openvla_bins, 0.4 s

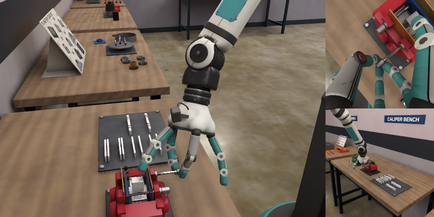R 41 135 646, -21 98 0, -18 -4 98, 8, tips 0 -13 146, 89 -29 145, 6 10 145, -7 9 146, -89 -29 145. Base. Camera 499, -1 -89 -45

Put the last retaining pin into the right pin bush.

127 129 128 128 128 128 0 127 127 129 128 128 128 127 129 129 128 129 129 128 128 128 128 128 128
